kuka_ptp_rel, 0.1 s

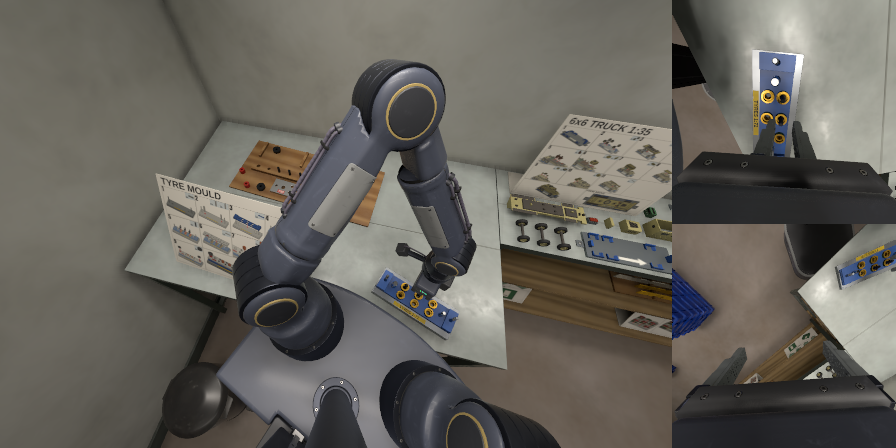R joints -16 -3 -39 97 -21 77 -4, 331 -431 1157, 1 0 -100, 29 96 0, 110. L joints -30 55 13 115 -50 35 -2, 311 -44 884, 0 0 -100, 100 1 0, 24. Torso joints 582. Base. Head 35 61. Camera 25 35 1577, 39 27 -88, 57 -82 0

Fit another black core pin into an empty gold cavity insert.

L: PTP_REL {A1 2.97, A2 -2.26, A3 -0.32, A4 1.57, A5 -0.26, A6 -0.14, A7 -2.80}
